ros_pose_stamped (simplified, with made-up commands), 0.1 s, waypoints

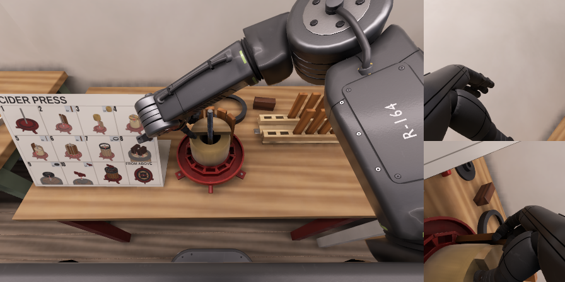R 475 57 161, 6 -42 -91, 99 14 0, 30, tips 12 10 104, 13 68 105, 5 36 62, -8 34 55, -18 33 50. L 451 405 419, 55 -27 -79, -71 34 -62, 81, tips 13 10 103, 18 -89 104, 3 -90 105, -11 -90 102, -24 -88 86. Base. Head 0 54. Camera 125 3 586, 58 0 -81, 0 -100 0
right_pose: {position: {x: 0.4752, y: 0.0574, z: 0.1611}, orientation: {x: 0.640, y: 0.737, z: -0.142, w: 0.164}}
right_gripper: {position: 0.0295}
right_thumb: {thumb_x: 0.0124, thumb_y: 0.0099, thumb_z: 0.1040}
right_index: {index_x: 0.0130, index_y: 0.0679, index_z: 0.1052}
right_middle: {middle_x: 0.0054, middle_y: 0.0363, middle_z: 0.0619}
right_ring: {ring_x: -0.0080, ring_y: 0.0342, ring_z: 0.0550}
right_little: {little_x: -0.0181, little_y: 0.0329, little_z: 0.0502}
left_pose: {position: {x: 0.4505, y: 0.4048, z: 0.4192}, orientation: {x: -0.505, y: 0.799, z: -0.276, w: 0.172}}
left_gripper: {position: 0.0806}
left_thumb: {thumb_x: 0.0126, thumb_y: 0.0103, thumb_z: 0.1033}
left_index: {index_x: 0.0177, index_y: -0.0890, index_z: 0.1043}
left_middle: {middle_x: 0.0034, middle_y: -0.0895, middle_z: 0.1053}
left_ring: {ring_x: -0.0105, ring_y: -0.0901, ring_z: 0.1021}
left_little: {little_x: -0.0237, little_y: -0.0879, little_z: 0.0857}
base: {forward: 0.0000, left: 0.0000, turn_left: 0.000}
head: {pan: -0.002, tilt: 0.950}

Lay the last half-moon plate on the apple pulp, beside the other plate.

right_pose: {position: {x: 0.4745, y: 0.0567, z: 0.1998}, orientation: {x: 0.635, y: 0.742, z: -0.139, w: 0.166}}
right_gripper: {position: 0.0385}
right_thumb: {thumb_x: 0.0124, thumb_y: 0.0029, thumb_z: 0.1040}
right_index: {index_x: 0.0120, index_y: 0.0759, index_z: 0.1052}
right_middle: {middle_x: 0.0054, middle_y: 0.0363, middle_z: 0.0620}
right_ring: {ring_x: -0.0080, ring_y: 0.0342, ring_z: 0.0551}
right_little: {little_x: -0.0180, little_y: 0.0329, little_z: 0.0503}
left_pose: {position: {x: 0.4506, y: 0.4051, z: 0.4191}, orientation: {x: -0.507, y: 0.799, z: -0.276, w: 0.170}}
base: {forward: 0.0000, left: 0.0001, turn_left: 0.000}
head: {pan: 0.010, tilt: 0.947}
